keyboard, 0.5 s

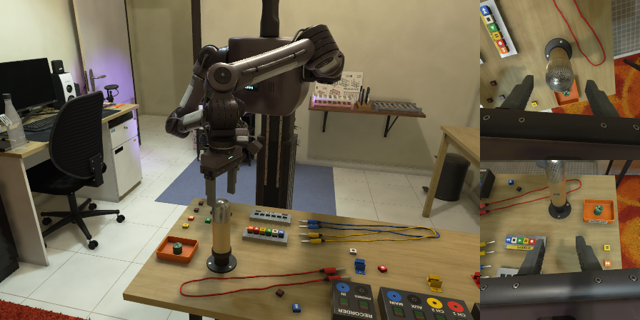R -29 400 929, -5 71 -70, -100 0 7, 44. L -40 394 729, -2 100 -2, -55 -2 -84, 75. Base. Camera 607, 1 38 93, 100 -1 0

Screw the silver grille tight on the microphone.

R> d1 L> d24 r29 w29 k13 j10
